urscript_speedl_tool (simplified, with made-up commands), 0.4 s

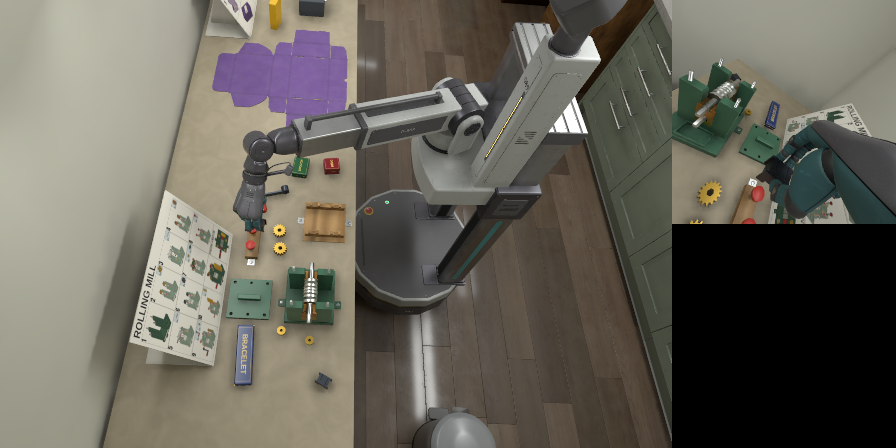R -150 1160 617, 0 100 1, -23 1 -97, 22, tips 15 31 121, 23 68 123, 6 68 122, -8 29 65, -17 31 57. Base. Camera 1370, 6 88 47, 100 -6 0

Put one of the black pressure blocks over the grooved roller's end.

speedl(in_tool([0.213, 0.103, -0.026, 0.00, -0.01, -0.24]), a=5)
rq_move(236)
set_thumb([0.000, 0.000, 0.000])
set_index([0.000, 0.000, 0.000])
set_middle([0.000, 0.000, 0.000])
set_ring([0.000, 0.000, 0.000])
set_little([0.000, 0.000, 0.000])
set_base([0.000, 0.000, 0.000])
